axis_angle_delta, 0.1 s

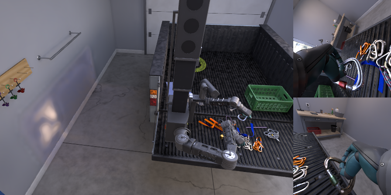R 539 -76 218, 35 16 -92, 59 -80 9, 0, tips 17 34 106, 19 53 108, 7 45 63, -10 43 56. L 680 249 221, 44 20 -87, -73 66 -21, 0, tips 18 -36 105, 19 -55 107, 6 -44 63, -10 -42 56. Base. Camera -95 -1114 1517, -11 76 -64, 99 14 -1

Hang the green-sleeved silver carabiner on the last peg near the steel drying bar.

right position: 1.8 -2.9 4.8; rotation: 0.38 -0.92 0.12 8.3; thumb: 0.1 1.3 -0.8; index: 0.4 -1.6 -1.2; middle: 0.0 0.0 0.0; ring: 0.0 -0.1 0.0
left position: -1.4 -3.0 4.5; rotation: 0.44 -0.87 -0.23 9.5; gripper: 0.0; thumb: 0.2 -1.5 -0.8; index: 0.3 1.4 -1.0; middle: 0.0 0.0 0.0; ring: 0.0 0.1 0.0
base: 0.0 0.0 0.0
